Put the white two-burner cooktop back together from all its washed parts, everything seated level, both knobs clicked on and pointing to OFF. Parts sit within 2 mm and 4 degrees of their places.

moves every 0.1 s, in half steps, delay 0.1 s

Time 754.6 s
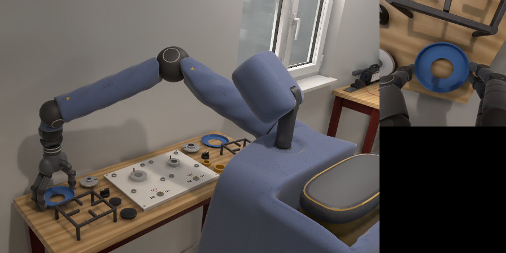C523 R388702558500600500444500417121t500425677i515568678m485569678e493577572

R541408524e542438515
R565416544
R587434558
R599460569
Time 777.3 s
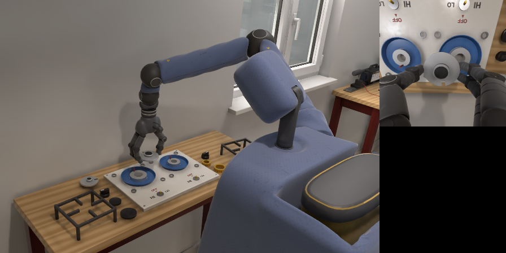C523 R466687607500600501420501440077t500445676i515545678m485545678e571569622

R468532449497516501500e458524498
R488532480
R498520495
R501508498
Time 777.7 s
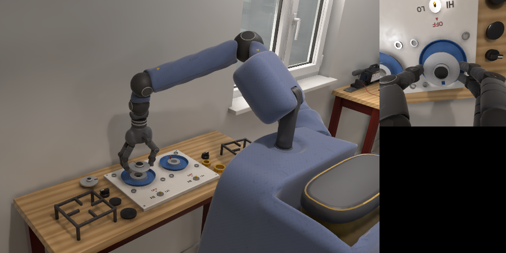C523 R460695598501600500414500449077t500445676i515545678m485545678e560572620

R499500497
R499500497
hold
hold
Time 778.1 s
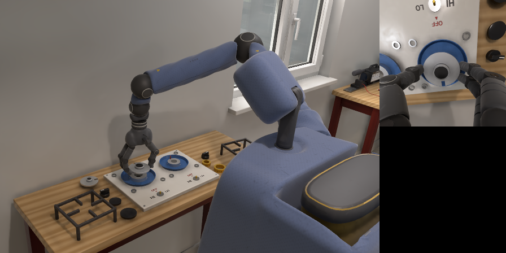C523 R460695598500600500414500448077t500445676i515545678m485545678e560572621

hold
R497508496
R495518497
R495520497
R497516496502502501500
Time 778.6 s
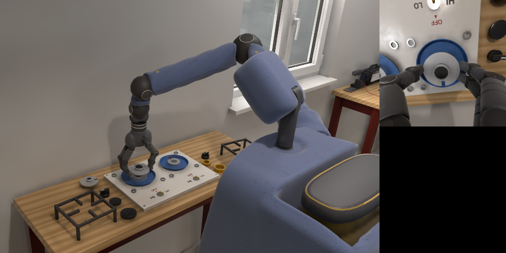C523 R459698598500600500414500448077t500445676i515545678m485545678e559574621

R500514496
R502512496
R501508498
hold
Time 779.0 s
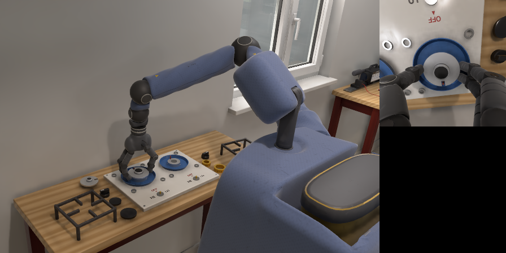C523 R459702598500600500414500449077t500445676i515545678m485545678e558577622

hold
hold
R499500497t500510499i500492499m500493499
Rt500500499i500499500m500499500
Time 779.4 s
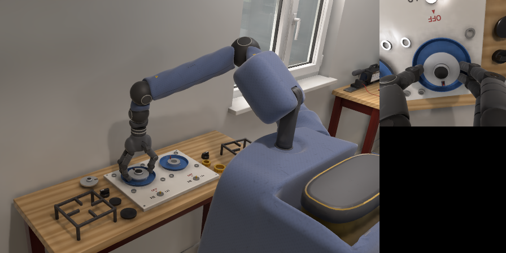C523 R459702598500600500414500449077t500445676i515545678m485545678e558577622

Rt500499500i500501500m500501500
Rt500498500i500503500m500503500
Rt500497501i500504500m500504500
R502494496t500496500i500509500m500509500
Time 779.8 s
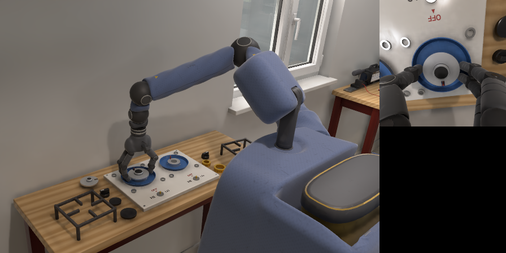C523 R459703598500600500414500449083t500442676i515547678m485547678e558577622

R500476496500498500500t500498500
R491456495500494500500i500505500m500505500
R463444489500482500500t500502500e473464474
R429444480500468500500t500503500
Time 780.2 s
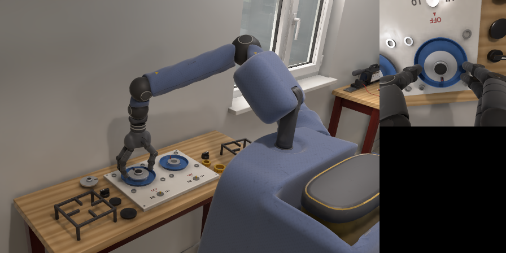C523 R458697598500600500416500446093t500440676i515555678m485555678e558575621

R403458473501456498500
R388478472501448498500
R380492470502444501500e391494437
R384500470502446501500e395498433
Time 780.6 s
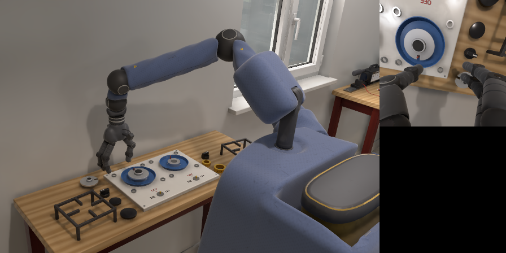C523 R436690593501600499439500421090t500443676i515555678m485555678e541568611

R391504471502452501500e402508434
R405514474501462503500e410520443
R437524482501478503500
R471532491501490503500
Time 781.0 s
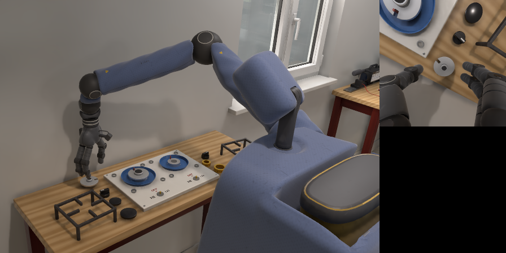C523 R414692588501600499468500405090t500443676i515555678m485555678e520569597

R494526499
R501512498
hold
R500500496
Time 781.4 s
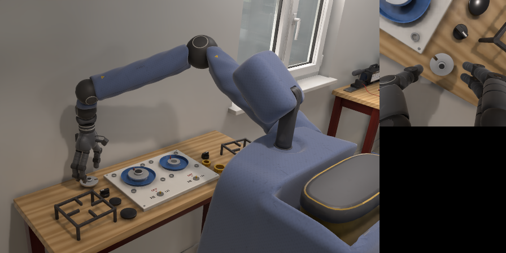C523 R412697588500600499470500405090t500443676i515555678m485555678e516572595

hold
hold
hold
hold
R499512502t500501500i500499500m500499500
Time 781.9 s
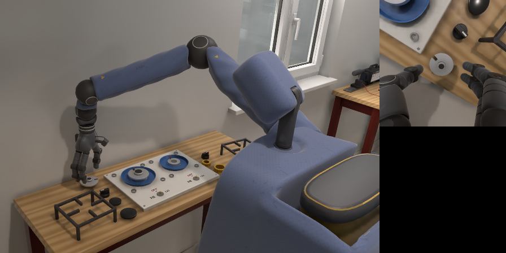C523 R412697587500600500470500405090t500443676i515555678m485555678e516573596

R497526505
R496534503
R498532499
R499528497
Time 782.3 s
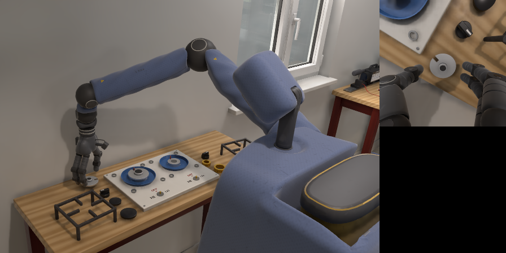C523 R411702589500600499470500405089t500443676i515555678m485555678e515576596

R501524498
R501514498
hold
hold
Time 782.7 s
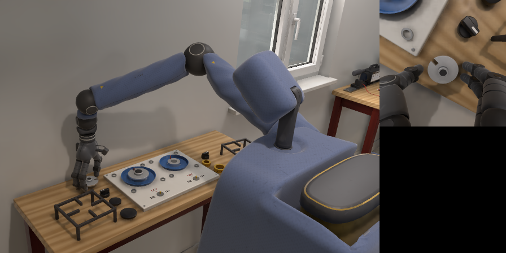C523 R411708589500600499470500405089t500443676i515555678m485555678e514580597

hold
Rt500509500i500491500m500491500
Rt500512500i500488500m500488500
Rt500512500i500488500m500488500
R500498496t500512500i500488500m500488500
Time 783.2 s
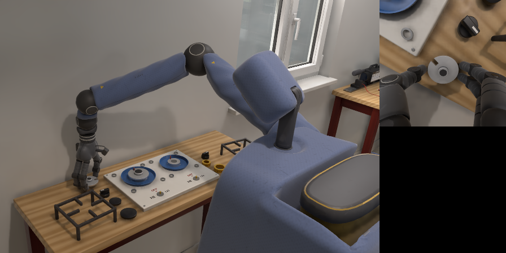C523 R411708589500600500470500405071t500453676i515546678m485546678e514580597

Rt500503500i500493500m500488500
Rt500503500i500498500m500498500
Rt500511498i500494499m500495499
Rt500519496i500489498m500490498
Rt500520496i500488498m500488498
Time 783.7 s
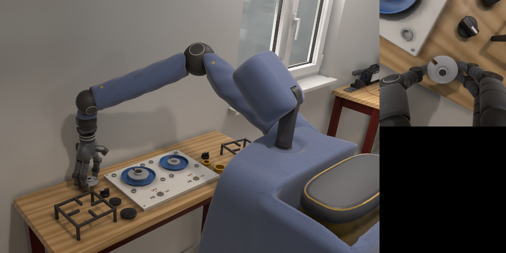C523 R411708589500600500470500405064t500455677i515542678m485542678e514580597

R499496497t500520496i500485497m500486497
R499494497m500485497
R499490497
R501478498
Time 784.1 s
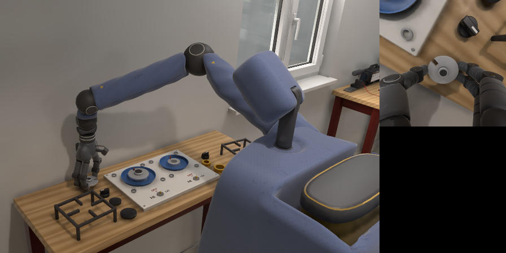C523 R411708589500600500470500405063t500456676i515542678m485542678e514580597

R503460499500498500500e503476490
R518440505500486500500
R540422514501470498500
R565422530503454499500
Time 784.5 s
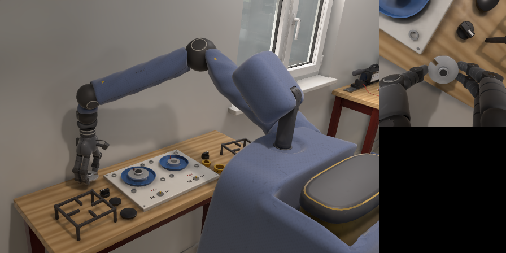C523 R414698590500600500477500403063t500456676i515542678m485542678e520570597

R587438542500444500500
R599460548500438500500e585446527
R599480548501436498500e581458527
R595490546501434498500e580486541
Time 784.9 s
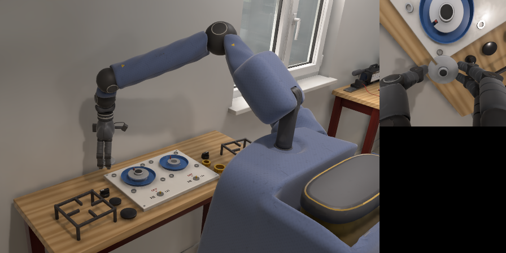C523 R430687598499600500514500401063t500456676i515542678m485542678e534559601

R594496545499434497500e583500544
R595498546499434497500e586512548
R594496545501436498500e586522551
R594496545501434498500e588520547
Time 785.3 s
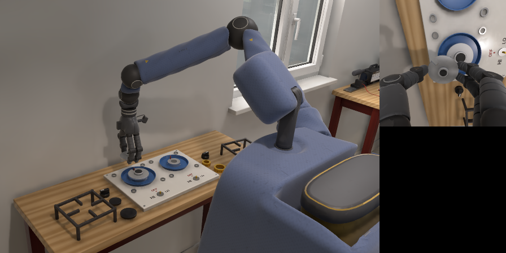C523 R451686608500600500559500419063t500456676i515542678m485542678e554557610

R595498546501434498500e591522542
R599498548501436498500e596522537
R604500551501436498500
R604506551501440498500e599520528
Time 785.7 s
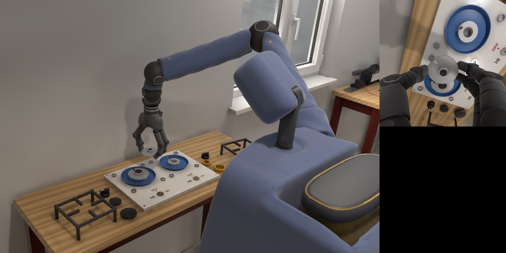C523 R475687621499600500593500463063t500456676i515542678m485542678e582560620

R598514545501450498500e592536531
R576526536501464498500
R542534520501482498500
R513530505501494498500
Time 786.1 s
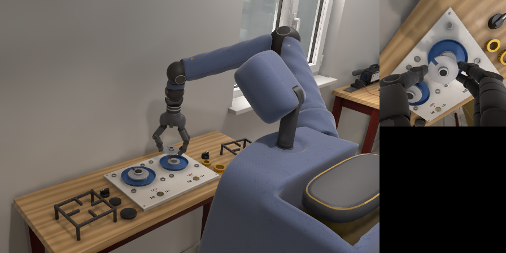C523 R493690629499600499600501493063t500456676i515542678m485542678e596565624

R503518499e501528512
R499506497e504530514
R501502498e505528512
Re502524510
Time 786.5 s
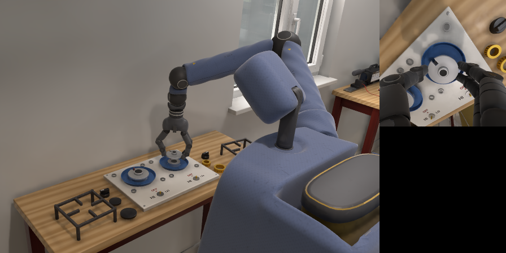C523 R495695630500600500600500496063t500456676i515542678m485542678e597570627

R499498497
hold
R500498496
hold
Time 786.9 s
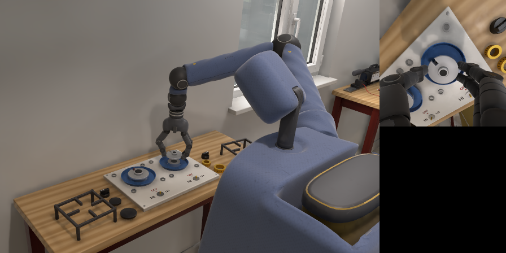C523 R495696630500600500600500496063t500456676i515542678m485542678e598573628

hold
hold
R499502493
R501506489500502500500
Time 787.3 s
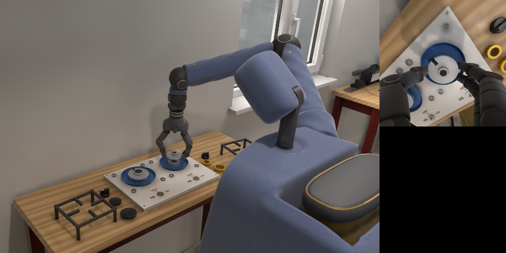C523 R495696630500600500600500496063t500456676i515542678m485542678e598573628

R502508492
R500508496
R499510497
R499512497
